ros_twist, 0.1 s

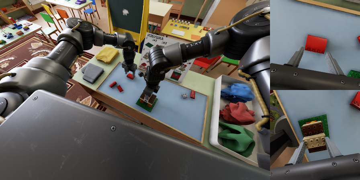R 409 23 139, 1 0 -100, 97 -22 1, 57. L 583 226 61, -1 0 -100, -18 -98 0, 63. Base. Camera 127 21 664, 47 16 -87, 33 -95 0

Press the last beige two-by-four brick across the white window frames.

right_twist: {linear: {x: 0.005, y: 0.002, z: 0.005}, angular: {x: 0.00, y: 0.04, z: -0.01}}
right_gripper: {position: 0.018}
left_twist: {linear: {x: 0.000, y: 0.003, z: -0.032}, angular: {x: 0.00, y: 0.00, z: 0.00}}
left_gripper: {position: 0.063}
cmd_vel: {linear: {x: 0.000, y: 0.000}, angular: {z: 0.00}}
